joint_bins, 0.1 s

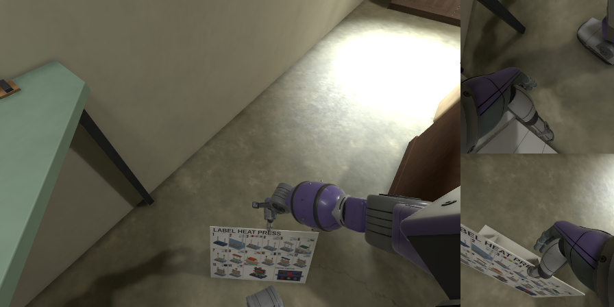R joints 51 32 -55 57 33 -41 61, 365 -266 297, -43 23 -87, 76 -43 -49, 40, tips 15 19 125, 21 74 126, 4 75 125, -12 75 122. L joints 15 12 -2 27 -3 -6 6, -34 331 206, -62 17 -77, -78 -7 62, 96, tips 15 12 123, 21 -106 124, 4 -106 125, -13 -107 122. Torso joints 234. Base. Head -25 55. Camera 201 -31 1104, 52 -24 -82, -42 -91 0

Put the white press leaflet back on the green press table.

128 125 128 125 127 130 128 97 128 131 128 128 125 128 128 126 127 128 126 128 128 128 128 128 128 128 128 255 128 128 128 128 128 128 128 128 128 128 128 128 128 128 128 128 128 128
